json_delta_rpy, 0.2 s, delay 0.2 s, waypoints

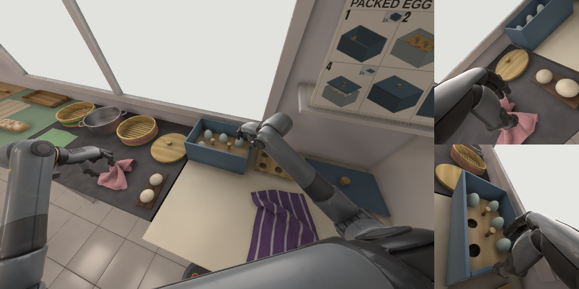R 558 -242 958, 11 -3 -99, 94 34 9, 60, tips 17 9 124, 27 85 125, 6 85 125, -13 40 67. L 538 368 956, -1 -1 -100, -76 64 0, 44, tips 16 -16 124, 26 -77 125, 6 -77 124, -13 -40 67. Base. Camera 128 -16 1455, 66 -14 -74, -20 -98 0

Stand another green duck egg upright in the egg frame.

{"right": {"position": {"x": -47.0, "y": -85.3, "z": -16.8}, "rotation": {"roll": -3.2, "pitch": 0.5, "yaw": 5.8}, "thumb": {"thumb_x": 0.1, "thumb_y": 0.1, "thumb_z": 0.0}, "index": {"index_x": 0.3, "index_y": 0.7, "index_z": -0.1}, "middle": {"middle_x": 0.0, "middle_y": 0.2, "middle_z": 0.0}, "ring": {"ring_x": -0.2, "ring_y": -0.1, "ring_z": -0.5}}, "left": {"position": {"x": 0.2, "y": 0.2, "z": 0.2}, "rotation": {"roll": -0.2, "pitch": -0.1, "yaw": 0.0}, "grip": 0.45, "thumb": {"thumb_x": -0.2, "thumb_y": 0.0, "thumb_z": 0.2}, "index": {"index_x": -0.3, "index_y": -0.1, "index_z": 0.0}, "middle": {"middle_x": 0.0, "middle_y": -0.5, "middle_z": 0.7}, "ring": {"ring_x": -0.2, "ring_y": 0.0, "ring_z": 0.1}}, "base": {"forward": 0.0, "left": 0.0, "turn_left": 0.1}}
